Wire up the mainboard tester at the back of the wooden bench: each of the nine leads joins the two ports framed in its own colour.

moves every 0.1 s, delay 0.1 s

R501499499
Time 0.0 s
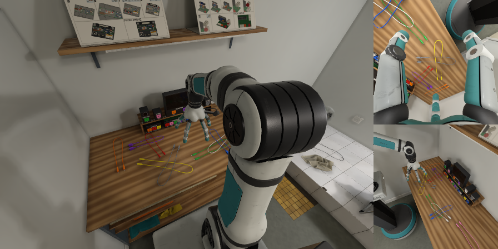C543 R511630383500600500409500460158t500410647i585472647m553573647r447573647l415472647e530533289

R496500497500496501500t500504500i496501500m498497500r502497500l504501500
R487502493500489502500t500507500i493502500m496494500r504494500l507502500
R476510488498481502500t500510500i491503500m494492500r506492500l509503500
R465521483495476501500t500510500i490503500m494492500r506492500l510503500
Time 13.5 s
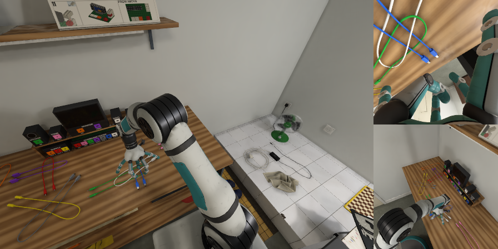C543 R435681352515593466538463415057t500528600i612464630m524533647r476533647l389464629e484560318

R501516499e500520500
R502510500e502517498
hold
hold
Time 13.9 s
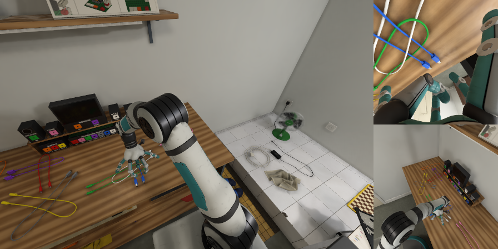C543 R434679350515593466539463416057t500528600i612464630m524533647r476533647l389464629e484558316

R501499499
hold
hold
R490509495506499503500
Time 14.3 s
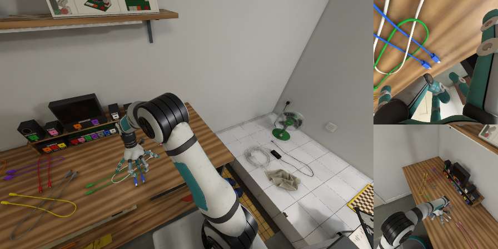C543 R437678350515593466538463415057t500528600i612464630m524533647r476533647l389464629e487557316

R480520490512498506500
R475524486515497507500
R477523487514497506500
R486518492509498504500
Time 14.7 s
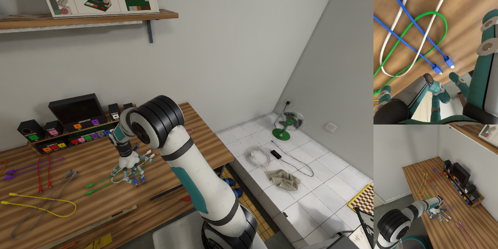C543 R430685348510597480542477412057t500528600i612464630m524533647r476533647l389464629e484557312

R497513498
R502507500
hold
hold
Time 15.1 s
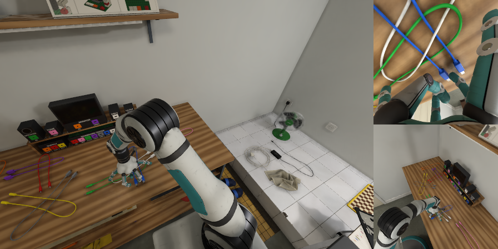C543 R426691346507599487544486411057t500528600i612464630m524533647r476533647l389464629e481558310

R501498500
hold
R501499500
hold
R501501500501500501500
R501502500
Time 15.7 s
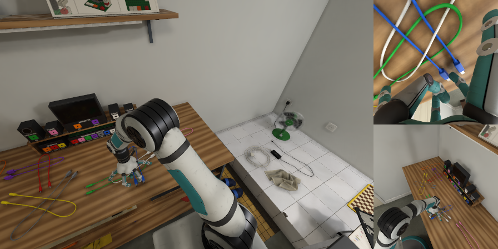C543 R426691346506599488544486411057t500528600i612464630m524533647r476533647l389464629e481558310

R501502500
R501502500
R501502499
R501502499
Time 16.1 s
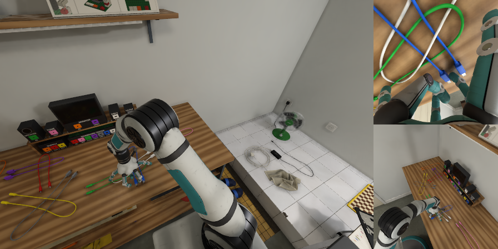C543 R426693346506599488544487411057t500528600i612464630m524533647r476533647l389464629e481559310

R501502499
R501502500
R501502500
R501502500m500501500
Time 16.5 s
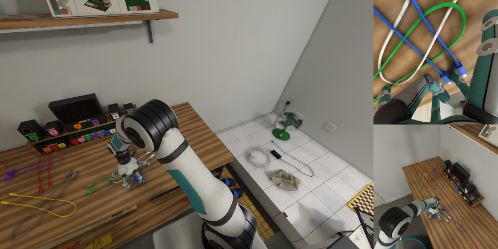C543 R426694346506599488544487411057t500528600i612464630m524533647r476533647l389464629e481559311

R501499500
Rr499499500
hold
hold
Rm500499500
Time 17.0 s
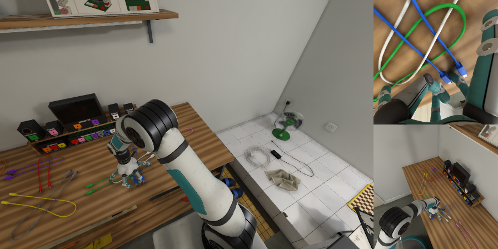C543 R426693346506599488544487411057t500528600i612464630m524533647r476533647l389464629e481559311

hold
Rr501500501
R502498500
R502496502499501500500r501501501
R500496502r501501500
R498498500r500500499
hold
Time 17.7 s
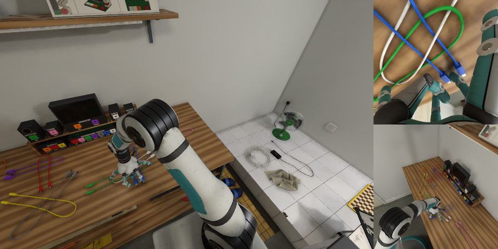C543 R426693347506599487544486411057t500528600i612464630m524533647r477533647l389464629e481559311

hold
R501498500
R500497499
R498494499
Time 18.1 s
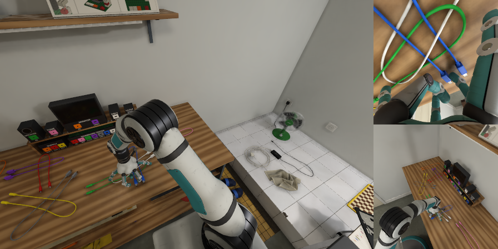C543 R425693347506599487544486411057t500528600i612464630m524533647r476533647l389464629e481559311

R496492498501499500500
R496493497
R496495497
R496496497
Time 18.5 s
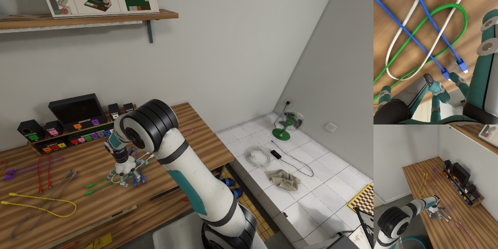C543 R424690346506599488544487411057t500528600i612464630m524533647r476533646l389464629e481559310

R496497497
R495498496
R495499497
R496499497
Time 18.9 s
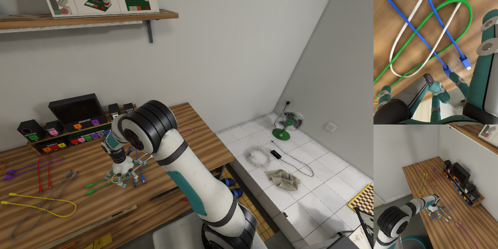C543 R421689345506599488544487411057t500528600i612464630m524533647r476533646l389464629e480559309

R497496498
R499490498
R502485499498500499500
R507483499492500496500
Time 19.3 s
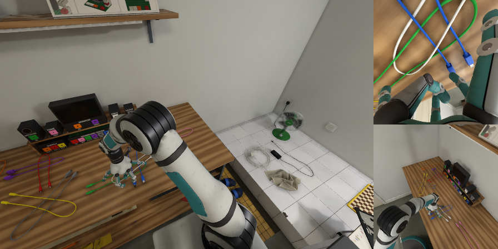C543 R420688344506599488544487411057t500528600i612464630m524533647r476533646l389464629e480558308

R510484500487500494500
R512488501485500493500
R510491500487500494500
R506492499493500497500
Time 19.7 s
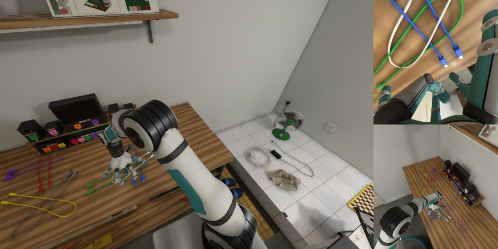C543 R423682344514595473543469415057t500528600i612464630m524533647r476533646l389464629e480560312

R502493499498500499500
hold
hold
hold
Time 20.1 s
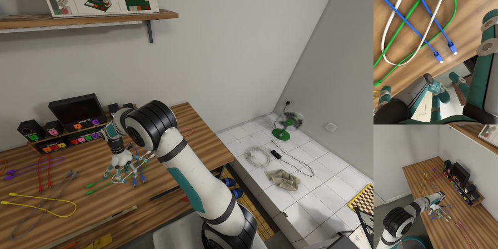C543 R424679343516593467542463417057t500528600i612464630m524533647r476533646l389464629e480561313

R498504499506503503500
R495510499512506505500
R493512498515507506500
R493512499515507506500
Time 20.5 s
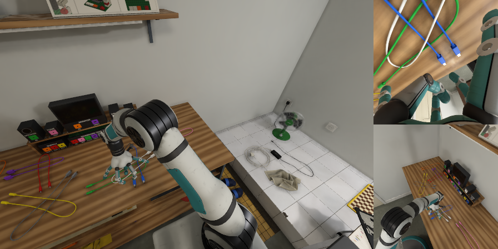C543 R423681343513595472540469414057t500528600i612464630m524533647r476533646l389464629e481559311

R496514499509504504500
R500514500503501502500
R501512501
R501506500
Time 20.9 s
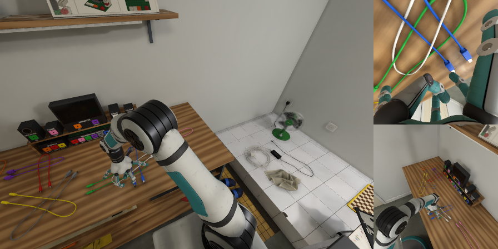C543 R420687344505599487535486407057t500528600i612464630m524533647r476533646l389464629e480558309

R501502499
Rm500501500
R500500499m500502501
R498500498
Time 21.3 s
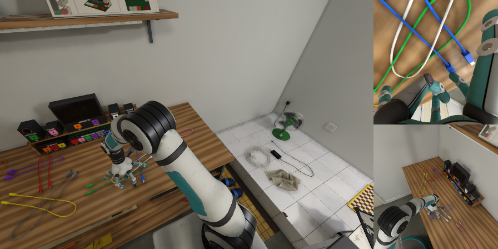C543 R420690344505599487535486407057t500528600i612464630m524532646r476533646l389464629e479559309

R496500497m500503501
R496500497m499502501
R496500497m498502501
R496501497m497501501
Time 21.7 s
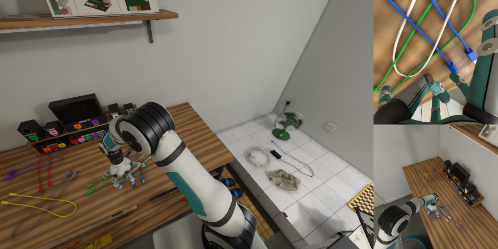C543 R418690343505599487535486407058t500528600i612464630m524534647r476533646l389464629e479560309

R496501497m499500501
R497500498m501498500
R497500498m502498499
R497499498
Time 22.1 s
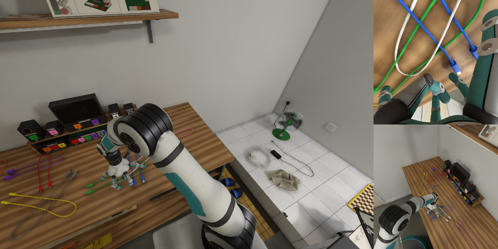C543 R416690342505599487535486407057t500528600i612464630m523534647r476533646l389464629e478561309

R499493499
R502486499499500500500
R509482500494500498500
R515481501488500496500
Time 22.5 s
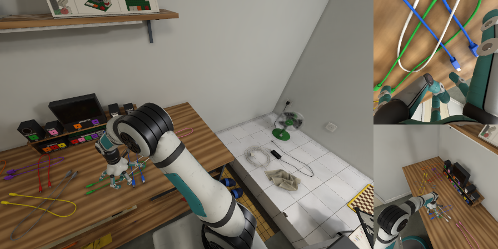C543 R416687342506599485535484408057t500528600i612464630m524533647r476533646l389464629e478560308

R518484502485500494500
R517488501486500494500
R511490500491500497500
R505492500496500499500
